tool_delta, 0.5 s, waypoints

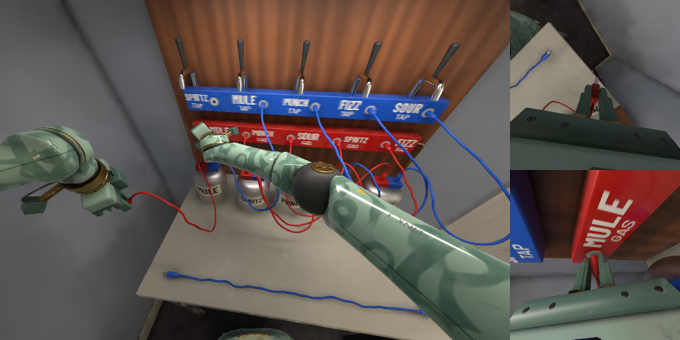R -196 348 556, -43 30 85, 50 87 -6, 15. L -340 370 260, -9 97 23, -52 -24 82, 14. Base. Camera 615, 0 69 72, 100 0 0

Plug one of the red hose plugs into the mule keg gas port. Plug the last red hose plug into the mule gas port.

R499500498501501500515 L500500500500500500486 B500500500
